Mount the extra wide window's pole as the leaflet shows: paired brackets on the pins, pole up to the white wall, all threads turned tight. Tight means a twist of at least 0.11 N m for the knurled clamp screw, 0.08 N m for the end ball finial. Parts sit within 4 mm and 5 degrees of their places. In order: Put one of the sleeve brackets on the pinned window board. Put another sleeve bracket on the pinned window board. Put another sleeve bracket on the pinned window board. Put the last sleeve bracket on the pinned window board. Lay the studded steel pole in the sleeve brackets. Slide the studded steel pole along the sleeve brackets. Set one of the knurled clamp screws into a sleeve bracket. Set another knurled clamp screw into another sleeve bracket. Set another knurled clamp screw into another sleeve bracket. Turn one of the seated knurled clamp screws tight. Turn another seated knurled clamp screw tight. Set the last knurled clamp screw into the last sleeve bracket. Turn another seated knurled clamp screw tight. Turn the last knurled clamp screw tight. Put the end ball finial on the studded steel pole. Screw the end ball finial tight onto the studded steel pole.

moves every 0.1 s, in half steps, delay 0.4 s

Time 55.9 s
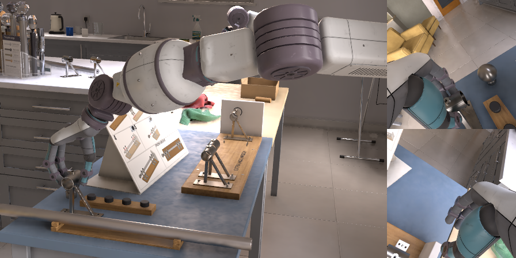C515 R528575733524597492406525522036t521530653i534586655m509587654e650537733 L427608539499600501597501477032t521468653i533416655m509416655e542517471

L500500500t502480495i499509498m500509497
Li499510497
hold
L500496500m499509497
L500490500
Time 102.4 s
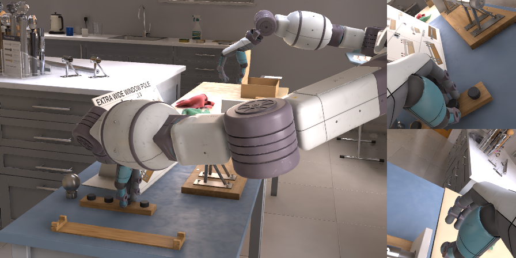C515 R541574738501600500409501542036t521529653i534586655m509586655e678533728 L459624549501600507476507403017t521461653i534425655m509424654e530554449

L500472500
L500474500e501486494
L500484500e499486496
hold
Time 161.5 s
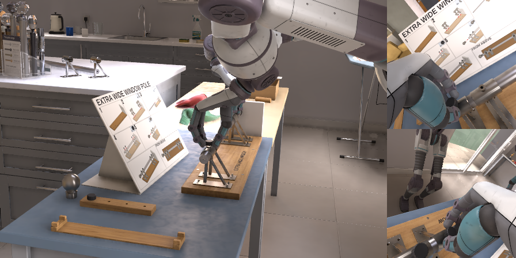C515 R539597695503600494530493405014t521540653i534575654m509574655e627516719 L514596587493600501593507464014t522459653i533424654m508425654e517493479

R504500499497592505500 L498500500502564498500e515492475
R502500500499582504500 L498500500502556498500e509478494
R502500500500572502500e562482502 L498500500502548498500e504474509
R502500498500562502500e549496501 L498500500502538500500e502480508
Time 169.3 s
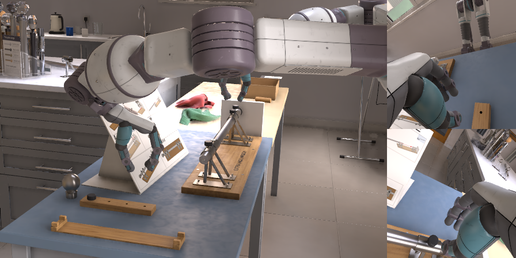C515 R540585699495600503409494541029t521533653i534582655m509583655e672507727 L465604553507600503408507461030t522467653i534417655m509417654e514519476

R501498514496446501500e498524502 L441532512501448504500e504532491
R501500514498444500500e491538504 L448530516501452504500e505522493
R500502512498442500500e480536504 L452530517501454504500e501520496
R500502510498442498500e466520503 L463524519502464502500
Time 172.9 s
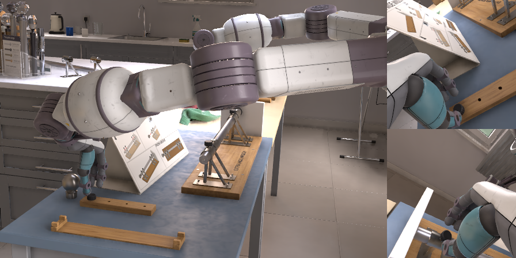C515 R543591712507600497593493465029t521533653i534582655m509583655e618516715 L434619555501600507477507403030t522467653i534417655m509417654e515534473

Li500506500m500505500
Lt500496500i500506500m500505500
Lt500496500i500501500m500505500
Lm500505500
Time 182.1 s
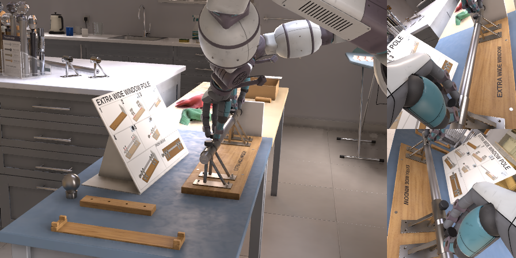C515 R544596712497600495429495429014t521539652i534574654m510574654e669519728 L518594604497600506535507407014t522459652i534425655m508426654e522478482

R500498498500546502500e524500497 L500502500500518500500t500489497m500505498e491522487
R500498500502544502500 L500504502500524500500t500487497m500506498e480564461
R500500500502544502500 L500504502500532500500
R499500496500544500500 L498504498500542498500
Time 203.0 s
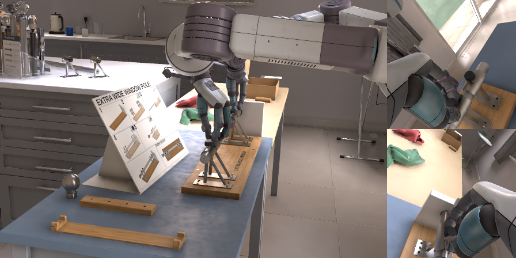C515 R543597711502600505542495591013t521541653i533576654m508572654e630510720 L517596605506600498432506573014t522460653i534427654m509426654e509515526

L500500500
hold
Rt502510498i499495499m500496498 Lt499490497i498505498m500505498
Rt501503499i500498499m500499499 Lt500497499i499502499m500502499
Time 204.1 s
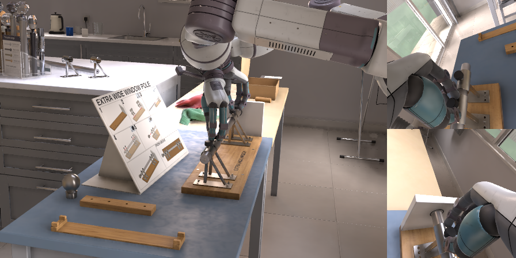C515 R543596711506600504577493563016t520539653i534578654m508574654e621508715 L518596605503600494471506596017t523462653i535425654m509424655e511506533

R504500499500392500500t500499500e600486531 L497500496500390500500t499501500i499496500e489516421
R504500499498390502500i500499500 L497502496500388500500i500499500e491512404
R504500501498390502500t501499500m500502500 L497500496502386500500e496502387
R506498501498392502500m501502500 L499500496502386500500e502496377
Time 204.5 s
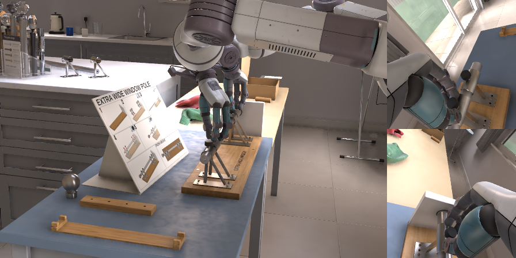C515 R543597711504600505551493586021t520537653i534581654m508577654e627505718 L517596605504600495439506579023t522464653i534422654m509422654e510508529

R506500499498396502500e642556525 L499500494502388500500
R504498499498402502500i500501500e634574519 L499498496502388500500e516508364
R505504505498410502500 L501500496504388499500
R501502506496420503500 L501502496504392499500e528480382
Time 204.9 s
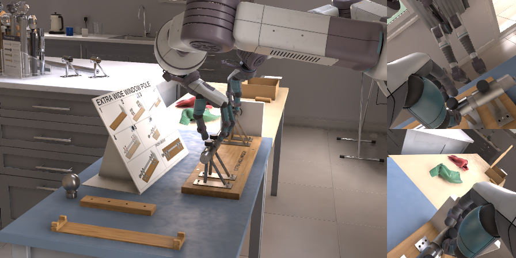C515 R543597711500600506476494597024t520536653i534581654m508580654e649504724 L517596605506600499401506513027t521466653i534418654m509418655e509510511

R501498504496430503500 L501498496504402501500
R501498504496438503500 L502498498504412501500e531420451
R503504506496448503500 L504500499502428502500e526422477
R501502506496456501500 L504498501502442502500
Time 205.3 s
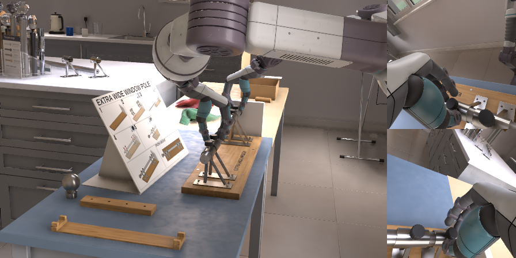C515 R544597711497600505419495559026t521535653i534581654m509581654e673514728 L517596604505600503422506438027t521466653i534418654m509418655e512510486

R499500504496460501500e508512500 L502500502502454502500e524402528
R496500503498462500500 L502500500502466502500t501499500e523404544
R500502502498460500500 L502500500500474502500e521420545
R498498502498460500500 L500498500500480502500e518434541
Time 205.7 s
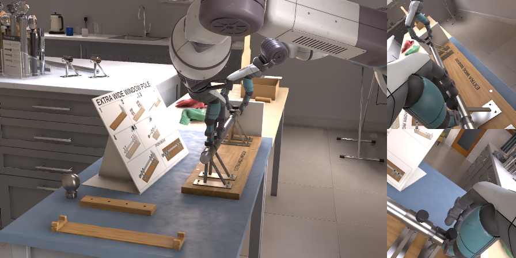C515 R544597711494600502402494517026t521535653i534582654m509581654e681516728 L517596604502600506473506404028t521466653i534418654m509418655e518496475

R500502502498458500500 L504500497498482500500t501498499e514458528
R498500502500454500500 L502500500500482500500t501497499e506482509
R500502502500450500500 L504504499500474498500t500499500e490538469
R498498500500446500500 L500500502500462500500
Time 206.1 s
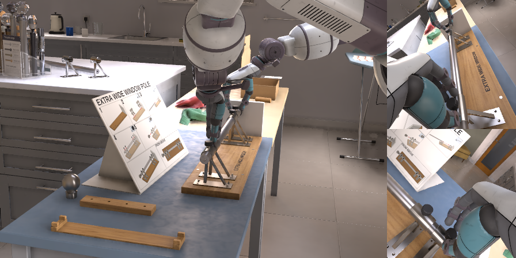C515 R543596711494600499401494488026t521535653i534582654m509581654e681517728 L517595604500600508500508400029t521467654i534418654m509418655e522478482

R498502498500438498500 L500502498500448500500
R496500499500426498500 L495498497500434502500e476620450
R496500501500414498500 L498498500500424502500
R499502504500404498500e391508493 L501500504500414502500
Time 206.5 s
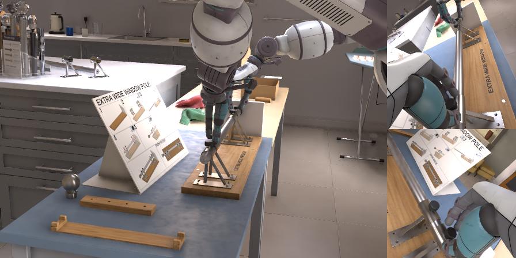C515 R544596712494600497410493458026t521535653i534582654m509581654e678518728 L518595604499600507514507401027t521465653i534418654m509418655e523475484

R497502505500396498500 L503500506500406502500
R496502503500392498500e365502478 L503500506500398502500e471512612
R496504499502390498500 L503502504498394502500e472502638
R496500499502390498500e371486464 L503500504496390501500e480504649
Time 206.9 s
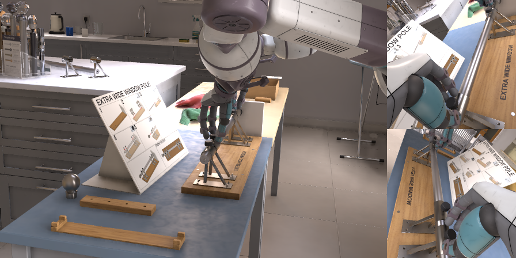C515 R543596711496600494442493419027t521534653i534582654m509581654e665522728 L518596603497600505555506417027t521465653i534418654m509418655e518498474

R498500498503390495500e380482460 L505502503496388501500e489500651
R496496499506390497500 L503500504496388501500e495504640
R498500498506394497500t500502500i500498500m500497500 L502502502494394501500t500497500i500502500m500503500e505490627
R498500500504408497500t500504500i500496500m500495500e457486476 L502502502494408499500t500495500i500504500m500505500e518456611
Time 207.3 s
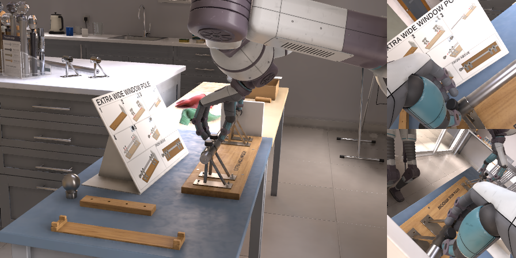C515 R543596712499600492513492401027t521534653i534582654m509581654e641523724 L517595604494600504596507472027t521465653i534418654m509418655e512502493

R500498500504432497500 L502498502496432499500t500495500m500505500e525436587
R504502501506464497500i500496500m500495500 L504500501496464499500t500499500i500504500m500505500
Rt500500501i500496500m500495500 Lt500501500i500504500m500505500
Rt500498500i500501500m500495500 L502502498498498498500i500504500m500501499
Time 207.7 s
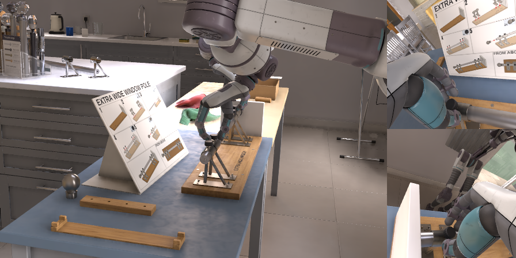C515 R543597711504600493578493438026t521535653i534582654m509581654e622520717 L517596604494600499588506548026t521465653i534418654m509419655e510503518

Rt501502499i500500499m500500499 Li500504500m500500499
R498502500t501507498i499498499m500498498 Li500504500
Rt501508498 Lt500494499i499501500m500503500
Ri499496500 L502502502t501490498i499502499m500506499
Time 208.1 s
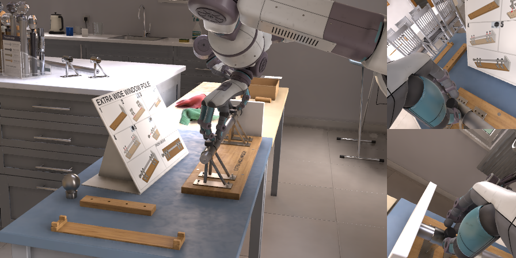C515 R543596712506600496593493465018t521538653i534577655m509575655e618518715 L518595605495600496568507573019t521462654i534423654m509424655e513495529

Rt501506499i500496499m499497499 Lt501492498m500505499
R500500500500502500500t501507499m499496499 L500502500500502500500t501492498i499504498m500505498
R500500502500522500500i500495499 L500502500500524500500t501491497i499505498
R500500502500550500500t501508498e518508509 L502500500500550500500t501490497m499506497e500480469
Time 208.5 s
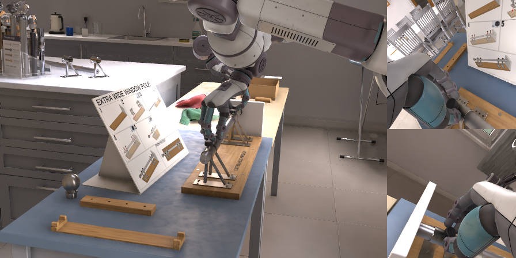C515 R543596711507600497593493464016t521539652i533577654m509574654e617518715 L518595605495600495568506573018t521463653i534426655m509424654e513495530

R503500504500578500500t501508498i499494499m500496499 L502500498500578500500t501489497i499506499m499506498e501468445
R503500504500598500500t501510497m500495498 L502500498502598500500t500488496i499507498m499507497e502466416
R505502503498608500500t502511497i498494498 L502500498502608500500e504470393
R504500501498610502500t502512497i498494498m500495498e599508538 L501500496502610500500
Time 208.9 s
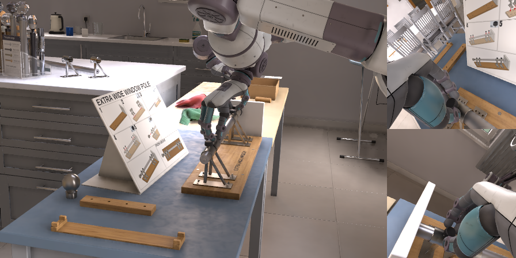C515 R543596711507600497591493459015t521540653i534577654m508574654e618519715 L518596605495600496573507568015t522460653i533425654m509425654e513495529

R504500501498610502500 L499500496502610500500i499506498m500506498
R504500501498610502500e627498532 L499500496502610500500e514502355
R504502499498608502500 L499500496502602500500e512534355
R504500499498606502500 L499500496504594497500
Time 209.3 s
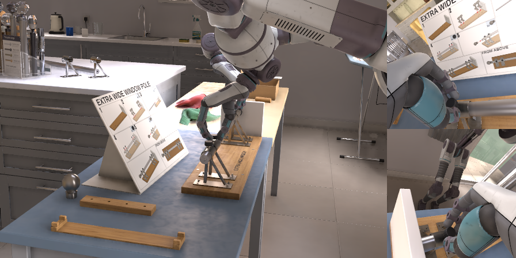C515 R543596712504600494549493413014t520540653i534576654m509573654e628521720 L518596605493600499599507512014t522460653i533426654m509426654e514488515

R504500499498600502500 L497500496504586497500e517528401
R504502499499592504500 L500502498502580498500
R504502499499582504500e588488501 L500502498502572498500e515480473
R502500498499572504500 L500500500502562498500e513462504
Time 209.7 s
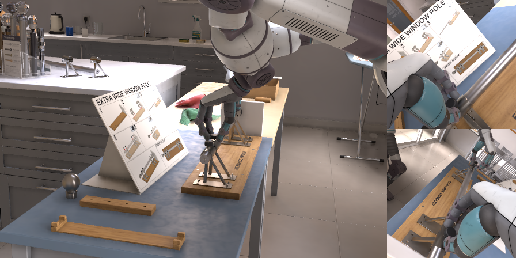C515 R543596712500600494475494403014t520540653i533576654m509573654e651520726 L518596604494600503580507440014t522460652i533426654m509426654e516489488

R502502498500562502500 L498502500502548498500e511452522
R502502498500554502500 L498500500502536498500e510448533
R502500498500548502500 L498500500500530498500e504476520
R501500496500544502500e524504499 L498500500500526500500e494526489
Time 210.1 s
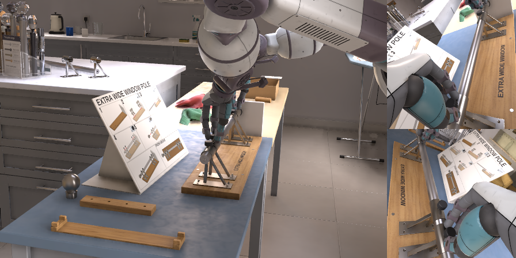C515 R544596712496600495421494439014t520540653i533576654m509573654e672519728 L518596604497600506535506406014t521460652i533425654m509426654e520489476

R499502496500542502500 L498500500500530500500t499491498i500504499e483584454
R499502496502540500500t504512497i499494498 L498500498500536500500t499492498m500505498e479616447
R499502496502540500500 L498502498500544498500i500503499
R500502498502542500500 L498502500500552498500t499490498i499504499
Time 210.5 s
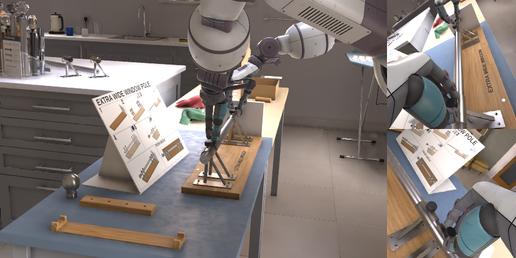C515 R544597712495600497403494475014t520540653i533576654m509573654e680516728 L518596604499600507506507400014t521460652i533425654m509426654e521481480

R500502500500548502500e500502502 L498500502500564500500t499489498m500506498e481586508
R500502498500552500500 L498502500500574500500t500487496i499505498m500506497
R497502496502560500500 L496502501500586498500t499487496e475560558
R497502496502568500500 L496502503500598498500m499507497e472540587
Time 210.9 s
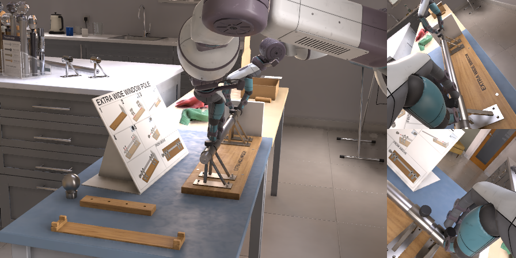C515 R544597711494600499400494503014t520540653i533575654m509573654e682516728 L517595604500600507482507402015t521461653i534426654m509426654e518500472

R497502496502580500500 L499502504500606500500
R496502499502588500500 L499502506498610500500e476516625
R495502497502596500500e387482496 L499502506498610500500
R495502497502604500500 L501502504496612501500t494488497
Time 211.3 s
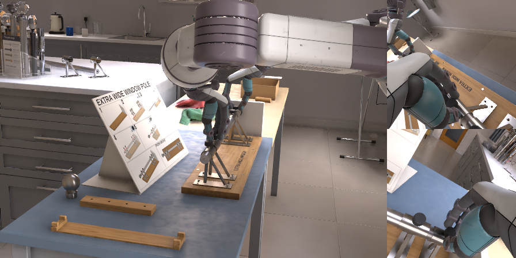C515 R544597711495600501408495539014t521540653i533576654m509573654e679516728 L517595604504600506436507423014t522460653i534425654m509426654e514516477

R495500497504610497500t508512497e360486481 L501502504496612503500e497480629
R495500497503610495500e358482471 L501502504496612503500t492488496i499508498m501501499e503466622
R496500499503610495500e365488465 L502500502497612505500
R498500500501612496500t511512497i499497499m499491497e383498464 L502500500497612505500i498512497m501499500e512458591
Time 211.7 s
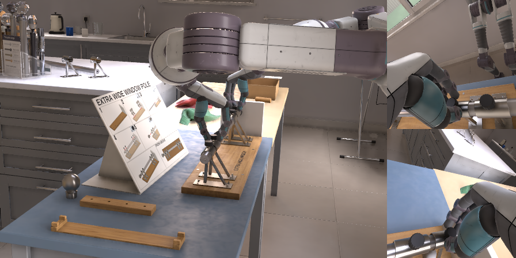C515 R544597711496600503447495585013t517540652i533574654m509574654e664514728 L517596604507600503401507488013t526460653i534425654m508429653e509521499

R498500498501600496500e404494466 L502500500497602505500e515448575
R498500498501584496500e419474463 L500500498496586503500t498490497i498514496m501496502e512458553
R500498498501556496500e450470475 L497498496498556502500
R499500496502526498500 Lt501491498m500497502
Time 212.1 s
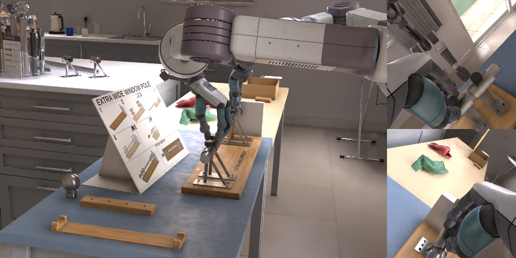C515 R543597711501600505520495598014t517540652i533573653m509576655e638512723 L517596605507600498421507561011t521458652i534422655m508433651e508517521

Rt502512497i500499500m500489496 L495500497500506502500i498513496
L496500499t500490497
Rt501510497m500490496 Li498512497
Rt501505499i500499500m499496498 Lt500496499i499505499m500499500
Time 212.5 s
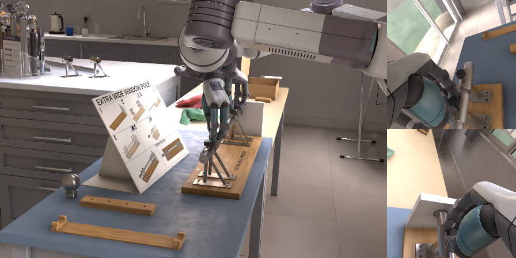C515 R543597711505600504571494570013t523541653i533572653m508577655e623508716 L518596605503600494469507595010t519458652i534422655m509433652e510510532

R502500498t500500499i499500500m499500500 Lt500501500i501500500m500500499
Rt500499500i500501500m499501500 Li500500499m500499500
Rm500501500 Lt500501500i500499499
R500500498500482500500t500499500i500501500m500501500 L498502498500488502500t500501500m500498501
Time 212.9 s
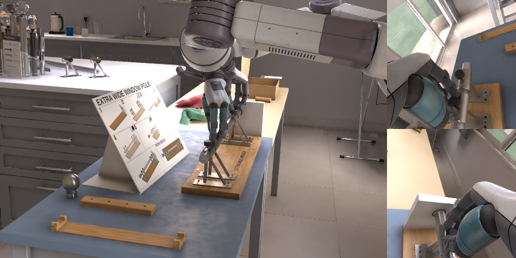C515 R543597711505600504573493568013t524541653i533572653m509577656e622508716 L518596605503600494471507596011t520458652i534422656m508432652e510509532

R502500498500454500500t500499500i500502500m500502500e528484509 L496500499500472502500t500502500i500498500m500496500e498502492
R502500498500424500500t500496500i500505500m500504500 L495500497500454502500t501506500i500495500m501490501
R504498499500406500500t498498501i500504501m501497499e576478524 L495500497500442502500t502502501i500502500m501493503e495510474
R504500499500406500500t498499500i500503501m501492499 L498502498500442500500t502497501i500507500m501499503
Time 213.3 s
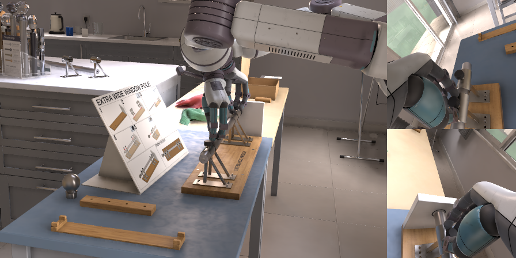C515 R543597711505600504572493569016t524539653i533573654m508578656e622508716 L518596605503600494471507596013t519460652i534420655m508432652e510509532

R504498499500418500500i500503501m501493499e582490523 L498500500500450500500t501496501i500507500m500497502e496506470
R502498500500444502500t499502500i500501500m500498499 L498500500500466500500t501494500i499507499
R500500498498474502500t499507499i500497499m499498498 Lt501498499i499502499m500500499
R498500498t500512497i499494498m499496497 Lt502494498i499505498m500506498
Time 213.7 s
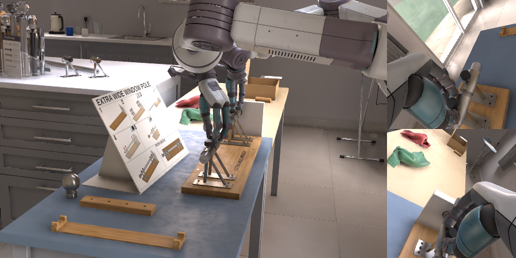C515 R543597711503600506527493596022t523536653i533578654m509579655e631505719 L517596605504600495442506581022t520464653i534419655m509424654e510511529

Rt501512497i499494499m500495498 Lt502491497m500507498
R500498500500514500500t501506498i500498500m500496498 L500500500500512500500t502492498
R500498500500534500500t501507498i500498500m500495498 L502500500500526500500t502491498i499505499
R498500500500554500500t501508498i500497499e442500483 L502500502500542500500t502490498i499506499m500504499e505490526
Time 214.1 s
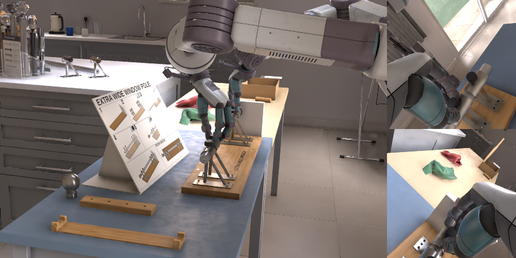C515 R544597711501600506495494600017t522539653i533578654m509575654e643504722 L517596605505600496427506568017t520461653i534424655m509423655e509512525

R496500499502566500500t501510497m499493497 L500500502500554500500t501489497i499507498
R496498499502566500500t503511497i499497499 L500500500500554500500e506486529
R498500500500560498500e446512482 L500500500500546500500t498488497i499509498m500504499
R500498500500540498500t507511497 L500500500500530502500t497487496i498510497
